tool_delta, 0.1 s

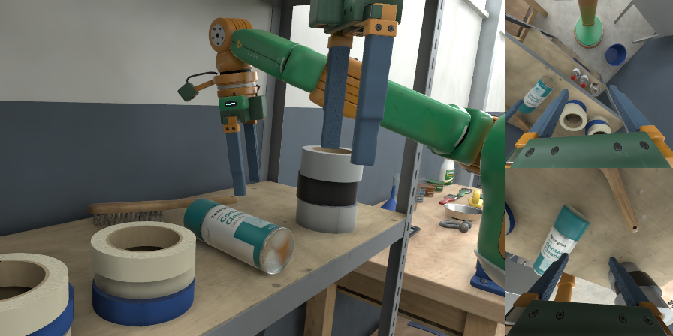R 3 147 653, 18 98 1, 25 -5 97, 80. L 87 41 368, 0 100 0, 10 0 -99, 80. Camera 245, 1 19 98, 100 -7 0

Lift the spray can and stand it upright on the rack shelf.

R495483500510492515500
